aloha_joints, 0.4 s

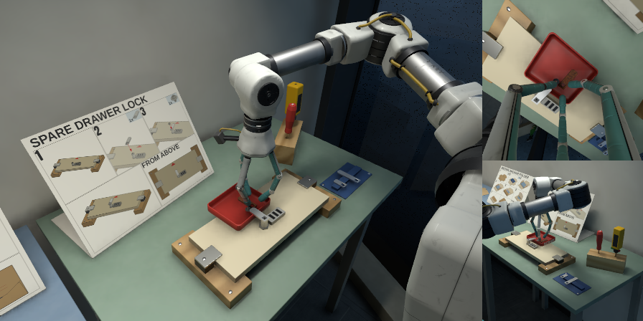R joints 116 33 -107 107 -77 80 -31, 471 -46 85, -1 0 -100, 21 -98 0, 28, tips 0 -20 200, 17 10 200, -18 10 200. Torso joints 246. Base. Camera 83 406 625, 56 -59 -58, -71 -71 3
[2.033, 0.576, -1.859, 1.869, -1.337, 1.396, -0.547, 0.16, 0.000, -0.020, 0.200, 0.017, 0.010, 0.200, -0.018, 0.010, 0.200, 0.246, 0.000, 0.000, 0.000]

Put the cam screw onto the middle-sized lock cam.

[2.029, 0.543, -1.852, 1.861, -1.334, 1.393, -0.522, 0.16, 0.000, -0.020, 0.199, 0.017, 0.010, 0.200, -0.018, 0.010, 0.200, 0.246, 0.000, 0.000, 0.000]
